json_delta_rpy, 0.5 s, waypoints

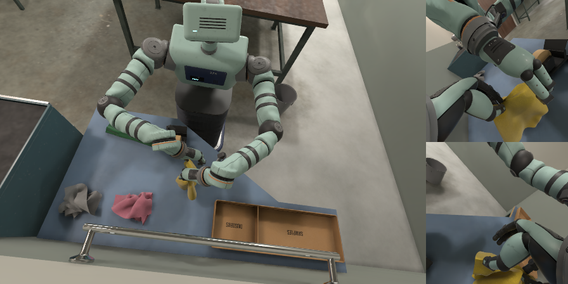R 540 7 135, 0 0 -100, 0 100 0, 36, tips 12 15 104, 17 63 105, 3 63 105. L 616 7 154, -7 0 -100, 0 100 0, 1, tips 13 -36 102, 17 -49 104, 3 -49 104. Base. Camera 810 32 875, -44 5 -90, -11 99 11

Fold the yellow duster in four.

{"right": {"position": {"x": 4.6, "y": -18.6, "z": -3.4}, "rotation": {"roll": 0.0, "pitch": -5.2, "yaw": 7.4}, "grip": 0.47, "thumb": {"thumb_x": 0.1, "thumb_y": -0.5, "thumb_z": 0.1}, "index": {"index_x": 0.0, "index_y": 1.0, "index_z": 0.0}, "middle": {"middle_x": 0.0, "middle_y": 1.0, "middle_z": 0.0}}, "left": {"position": {"x": 0.0, "y": -0.1, "z": 0.0}, "grip": 0.00, "thumb": {"thumb_x": 1.3, "thumb_y": -7.3, "thumb_z": -2.9}, "index": {"index_x": 0.6, "index_y": 4.0, "index_z": -1.0}, "middle": {"middle_x": 0.1, "middle_y": 2.0, "middle_z": -0.9}}}
